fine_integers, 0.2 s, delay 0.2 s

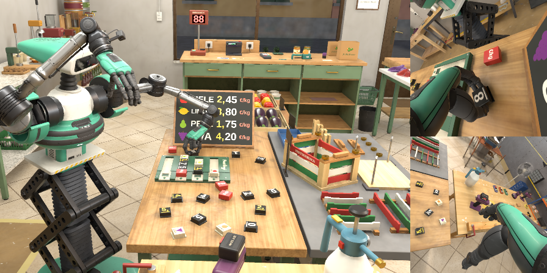R 515 -153 462, 0 0 -100, 100 0 0, 96, tips 15 -12 123, 21 106 124, 4 106 125, -13 107 122, -28 104 102. L 296 495 18, 2 0 -100, 44 90 0, 38, tips 15 -21 124, 23 -73 125, 6 -73 125, -10 -40 66, -21 -39 59. Base. Camera 1392 -973 775, -54 77 -35, 82 58 2
51550,-15342,46165,-22201,-22210,35,9600,1493,-1203,12306,2112,10564,12424,394,10632,12533,-1255,10667,12163,-2816,10435,10223,29564,49453,1837,7044,30453,6,3784,1503,-2060,12445,2331,-7340,12541,631,-7346,12531,-957,-4031,6619,-2079,-3915,5947,0,0,0

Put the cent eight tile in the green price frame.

51574,-15342,46154,-22201,-22210,39,9600,1492,-1200,12307,2112,10562,12425,393,10631,12533,-1256,10666,12164,-2816,10434,10224,29571,49437,2825,6979,30468,1,2013,1679,-4298,11869,2226,-6180,12314,636,-6379,12208,-951,-4026,6099,-1998,-3920,5515,-3,2,-1
